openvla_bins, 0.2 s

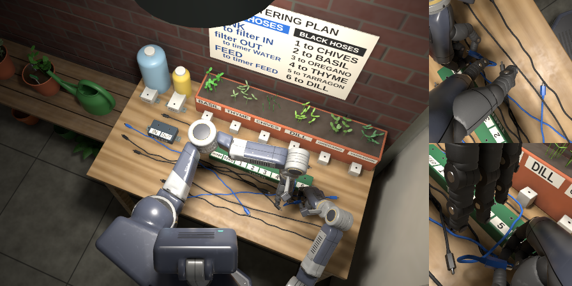R 321 226 1494, -31 41 86, -5 -91 42, 1, tips 17 35 106, 18 57 108, 6 45 63, -10 42 56, -22 42 51. L 186 147 1384, -66 11 74, -69 -48 -54, 49, tips 68 -87 86, 34 -146 93, 5 -156 99, -23 -148 93, -49 -123 83. Base. Camera 2372, -2 -42 -91

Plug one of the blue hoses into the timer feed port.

128 128 129 128 128 128 0 128 128 128 128 128 128 128 128 128 128 128 128 128 128 128 128 127 127 128 128 128 130 128 128 128 128 128 128 128 128 128 128 128 128 128 128 128 128 128 128
